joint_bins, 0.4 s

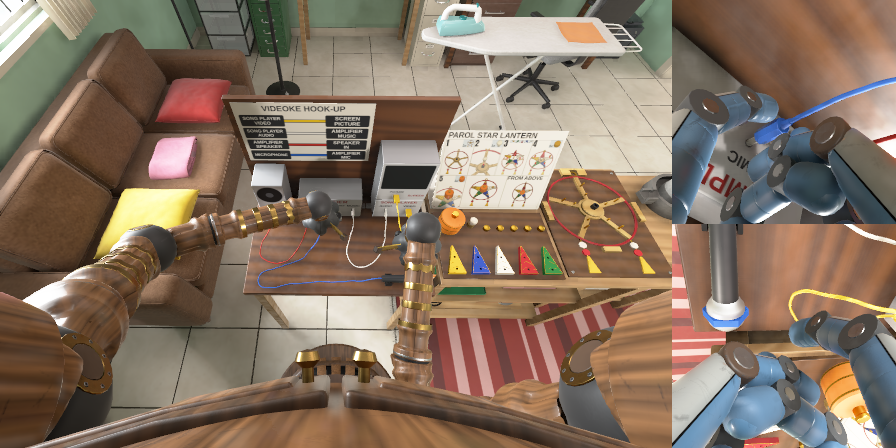R joints 42 -18 -39 123 -20 -95 28, 486 -248 148, 22 -17 -96, 76 -59 28, 0, tips 0 22 146, 20 0 179, 0 -24 102, -20 0 179. L joints 37 47 -108 91 24 -70 72, 655 50 65, 37 -1 -93, -93 0 -37, 0, tips 0 -23 145, 20 0 179, 0 24 102, -20 0 179. Torso joints 582. Base. Head 0 60. Camera 102 1 1009, 49 0 -87, 0 -100 0

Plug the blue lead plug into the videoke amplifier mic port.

128 128 128 128 128 128 128 0 128 129 126 128 128 128 128 128 128 128 128 128 130 127 126 130 125 128 129 0 128 129 129 128 128 128 128 128 128 128 128 128 128 128 128 128 128 128
